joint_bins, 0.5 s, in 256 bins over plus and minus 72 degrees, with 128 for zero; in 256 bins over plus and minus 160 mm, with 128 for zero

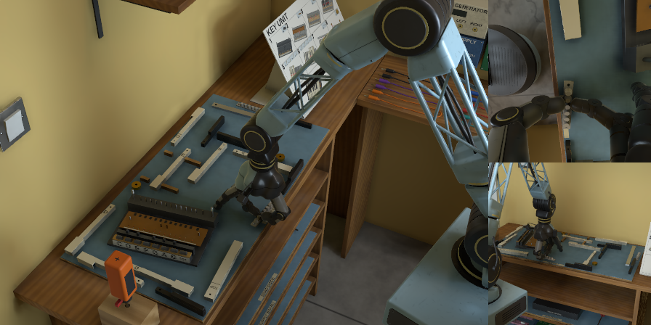R joints -18 26 -4 122 3 31 4, 584 137 30, 1 1 -100, 99 13 1, 8, tips 0 -19 158, 30 108 169, 0 12 160, -30 110 169. Torso joints 444. Camera -124 1021 1223, 49 -57 -67, -76 -65 0

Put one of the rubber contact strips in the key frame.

107 133 113 105 137 148 192 0 128 128 128 128 124 130 128 128 128 128 128 128 128
